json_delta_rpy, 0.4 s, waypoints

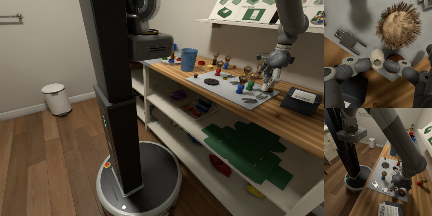R 642 -303 909, 0 0 -100, 76 65 0, 21, tips 0 -24 158, 30 101 173, 0 20 160, -30 105 171. Base. Camera -251 -608 1226, 47 69 -55, 84 -55 3

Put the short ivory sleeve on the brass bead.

{"arm": {"position": {"x": -3.5, "y": 30.5, "z": 94.3}, "rotation": {"roll": 0.1, "pitch": -0.2, "yaw": 0.8}, "grip": 0.05, "thumb": {"thumb_x": 0.0, "thumb_y": 6.6, "thumb_z": -3.2}, "index": {"index_x": 0.0, "index_y": -4.5, "index_z": 2.5}, "middle": {"middle_x": 0.0, "middle_y": -10.1, "middle_z": -4.4}, "ring": {"ring_x": 0.0, "ring_y": -5.7, "ring_z": 3.5}}}
